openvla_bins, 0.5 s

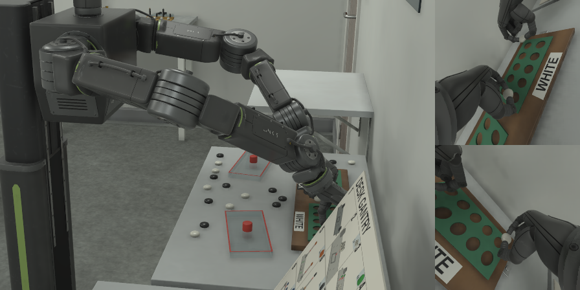R 257 179 1408, -1 94 33, 100 0 3, 9, tips 15 24 90, 15 53 92, 5 38 53, -8 35 48, -18 34 43. L 239 131 1549, -1 94 34, -79 -22 58, 9, tips 13 -24 91, 15 -53 91, 5 -38 53, -9 -36 47, -18 -35 43. Base. Camera 1456, 1 -94 -33

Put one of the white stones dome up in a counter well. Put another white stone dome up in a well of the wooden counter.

128 128 128 128 128 128 0 128 128 128 128 128 128 128 128 128 128 128 128 128 128 128 128 128 128 128 128 128 0 129 128 128 128 128 128 128 128 128 128 128 128 128 128 128 128 128 128
